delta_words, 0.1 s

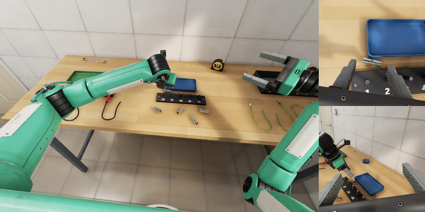R 325 275 429, -70 7 71, 67 -26 69, 110. L 31 472 565, 16 84 52, 95 1 -31, 57. Camera 540, 0 75 67, 100 0 0

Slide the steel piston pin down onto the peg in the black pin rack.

R right 1 tipaway 0 L right 3 down 16 away 8 tipnear 6 cw 4 tipleft 1
